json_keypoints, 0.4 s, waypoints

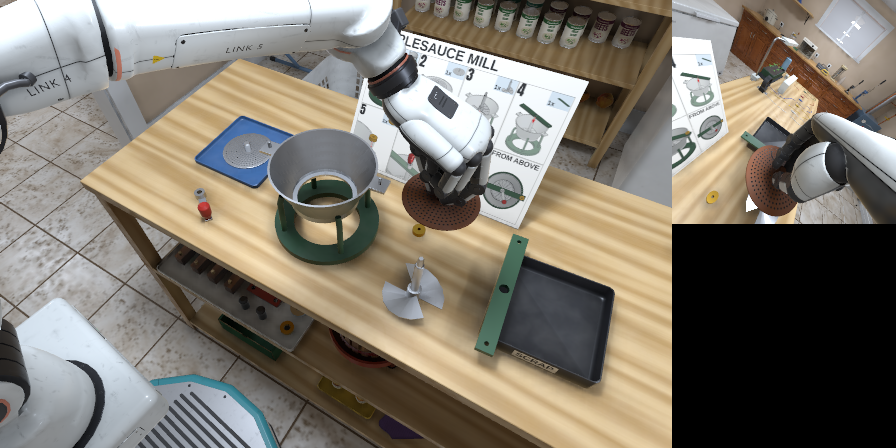R 663 -301 226, 0 -4 -100, 20 -98 4, 3, tips 22 53 177, 34 78 178, 8 79 179, -15 61 80, -31 59 72. Base. Camera 212 -464 729, 46 40 -79, 62 -79 -3
{"arm": {"points": [663.0, -295.4, 345.9, 660.8, -289.1, 225.5, 665.5, -312.1, 226.5], "thumb": [22.1, 53.5, 176.7], "index": [33.7, 77.9, 178.1], "middle": [8.2, 78.5, 178.6], "ring": [-14.7, 60.9, 79.6], "little": [-31.1, 59.4, 72.5]}, "base": [0.0, 0.0, 0.000]}

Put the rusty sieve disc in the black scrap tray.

{"arm": {"points": [681.0, -430.0, 283.0, 680.5, -426.8, 162.6, 684.4, -446.4, 163.8], "thumb": [22.9, 71.1, 170.8], "index": [31.7, 69.5, 175.1], "middle": [8.0, 68.4, 173.8], "ring": [-14.6, 60.7, 79.5], "little": [-30.4, 59.4, 72.6]}, "base": [-0.1, 0.1, 0.000]}
